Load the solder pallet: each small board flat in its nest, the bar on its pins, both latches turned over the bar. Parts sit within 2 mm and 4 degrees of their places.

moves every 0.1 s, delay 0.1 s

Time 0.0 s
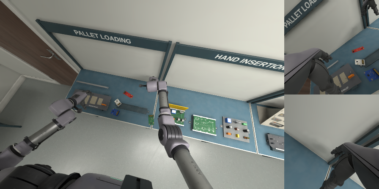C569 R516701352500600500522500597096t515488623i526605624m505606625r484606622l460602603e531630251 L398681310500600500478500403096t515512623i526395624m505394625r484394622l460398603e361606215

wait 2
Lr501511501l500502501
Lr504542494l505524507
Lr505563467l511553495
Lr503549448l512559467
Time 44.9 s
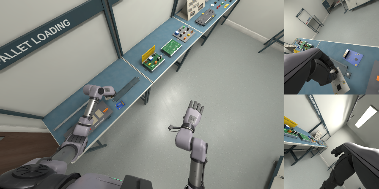C569 R575661287542580543526445579096t515488623i526605624m505606625r484606622l460602603e556646165 L432704325484598509408489461007t515463624i522441625m505441625r488458556l472461552e415646234

L480500481500463496500
L480500481500463497500
L480500480500462497500
L480500480501462496500
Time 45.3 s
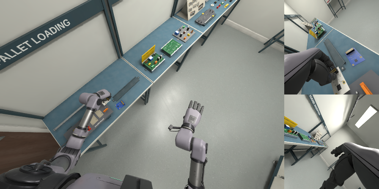C569 R575661287542580543526445579096t515488623i526605624m505606625r484606622l460602603e556646165 L425704317487599501438492422007t515463624i522441625m505441625r488458555l472460551e410646219

L481501481502463497500
L480501480502462497500
L481501480502462497500
L480500479503462498500
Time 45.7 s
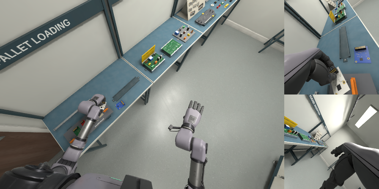C569 R575661287542580543526445579096t515488623i526605624m505606625r484606622l460602603e556646165 L417704309492600497486496401007t515463624i522441625m505441625r488458555l472460551e409645206

L480500480503462498500
L481500480503463498500
L481501482503465499500
L483502483503467500500
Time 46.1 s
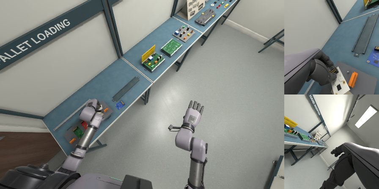C569 R575661287542580543526445579096t515488623i526605624m505606625r484606622l460602603e556646165 L409704300497600499538500407007t515463624i522441625m505441625r488458555l472460551e412644197

L487510486502474500500
L490518489501480500500
L495523494500489500500
L498522498500496500500
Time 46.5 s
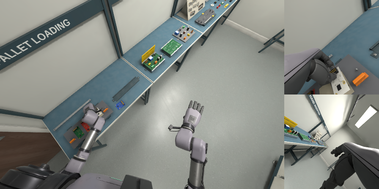C569 R575661287542580543526445579096t515488623i526605624m505606625r484606622l460602603e556646165 L404708294498600501570502428007t515463624i522441625m505441625r488458555l472460551e416645195

L500514500500499500500
L500505500
hold
L500500500
